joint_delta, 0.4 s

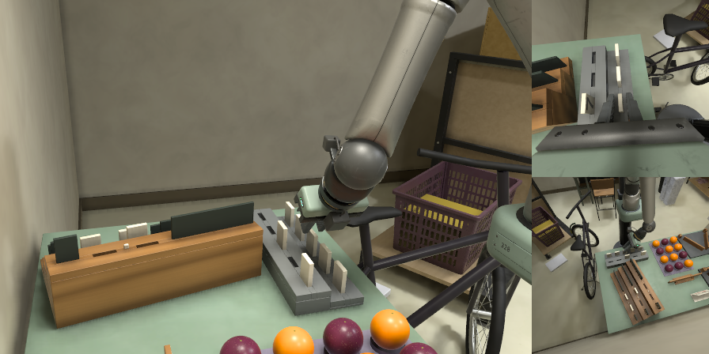R joints 14 34 12 124 107 -49 149, 453 -163 74, 0 -64 -77, -100 0 0, 20. Torso joints 538. Camera 811 606 501, -30 -88 -37, -95 30 4

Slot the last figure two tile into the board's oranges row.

R490536487496470512540500
